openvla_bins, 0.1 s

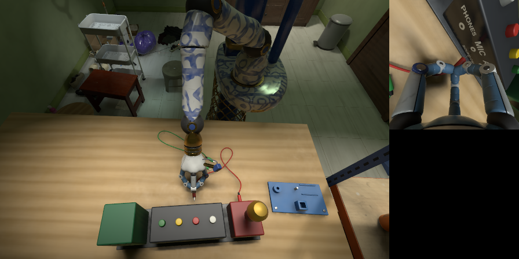R -2 217 660, 2 94 34, -86 19 -47, 0, tips 0 -8 134, 5 4 130, -8 7 134. Base. Camera 1516, -1 -55 -84

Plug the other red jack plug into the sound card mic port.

129 131 126 129 128 129 4 128 128 128 128 128 128 128 128 128 128 128 128
